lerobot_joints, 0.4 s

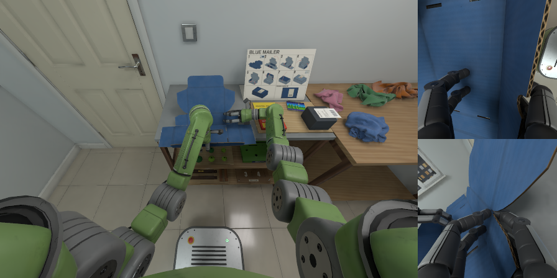R joints 12 44 15 28 106 -108 61, 705 -90 900, 21 93 -32, 82 -34 -46, 0, tips 19 1 142, 18 12 148, -18 8 142, -18 -9 148. L joints -23 1 51 73 50 -141 76, 548 27 866, 27 -2 -96, -96 -2 -27, 64, tips 18 40 146, 18 -40 147, -18 -40 146, -18 40 147. Torso joints 620. Base. Camera 110 -1 1460, 61 1 -79, 1 -100 0
{"right_j1.pos": 12.3, "right_j2.pos": 44.2, "right_j3.pos": 15.4, "right_j4.pos": 27.9, "right_j5.pos": 106.1, "right_j6.pos": -108.0, "right_j7.pos": 60.9, "right_grip.pos": 0, "right_thumb_x.pos": 18.7, "right_thumb_y.pos": 0.6, "right_thumb_z.pos": 142.0, "right_index_x.pos": 18.4, "right_index_y.pos": 11.9, "right_index_z.pos": 147.9, "right_middle_x.pos": -18.4, "right_middle_y.pos": 8.3, "right_middle_z.pos": 142.4, "right_ring_x.pos": -18.4, "right_ring_y.pos": -9.0, "right_ring_z.pos": 147.7, "left_j1.pos": -22.5, "left_j2.pos": 1.2, "left_j3.pos": 50.8, "left_j4.pos": 73.2, "left_j5.pos": 49.9, "left_j6.pos": -141.5, "left_j7.pos": 76.1, "left_grip.pos": 50, "left_thumb_x.pos": 18.4, "left_thumb_y.pos": 39.9, "left_thumb_z.pos": 146.5, "left_index_x.pos": 18.4, "left_index_y.pos": -39.7, "left_index_z.pos": 146.8, "left_middle_x.pos": -18.4, "left_middle_y.pos": -40.4, "left_middle_z.pos": 146.2, "left_ring_x.pos": -18.4, "left_ring_y.pos": 40.2, "left_ring_z.pos": 146.6, "t1.pos": 620.4, "forward.pos": 0.0, "left.pos": 0.0, "turn_left.pos": 0.0}

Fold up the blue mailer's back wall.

{"right_j1.pos": 12.5, "right_j2.pos": 40.4, "right_j3.pos": 16.9, "right_j4.pos": 33.6, "right_j5.pos": 106.8, "right_j6.pos": -110.3, "right_j7.pos": 48.8, "right_grip.pos": 0, "right_thumb_x.pos": 18.4, "right_thumb_y.pos": 14.0, "right_thumb_z.pos": 133.8, "right_index_x.pos": 18.4, "right_index_y.pos": -28.2, "right_index_z.pos": 122.9, "right_middle_x.pos": -18.4, "right_middle_y.pos": -9.1, "right_middle_z.pos": 133.0, "right_ring_x.pos": -18.4, "right_ring_y.pos": 29.0, "right_ring_z.pos": 122.7, "left_j1.pos": -22.4, "left_j2.pos": 1.4, "left_j3.pos": 48.0, "left_j4.pos": 74.1, "left_j5.pos": 47.2, "left_j6.pos": -137.8, "left_j7.pos": 73.3, "left_grip.pos": 51, "left_thumb_x.pos": 18.2, "left_thumb_y.pos": 39.8, "left_thumb_z.pos": 146.5, "left_index_x.pos": 18.4, "left_index_y.pos": -39.5, "left_index_z.pos": 146.8, "left_middle_x.pos": -18.4, "left_middle_y.pos": -40.4, "left_middle_z.pos": 146.1, "left_ring_x.pos": -18.4, "left_ring_y.pos": 39.2, "left_ring_z.pos": 147.1, "t1.pos": 620.0, "forward.pos": 0.2, "left.pos": 0.0, "turn_left.pos": 0.0}
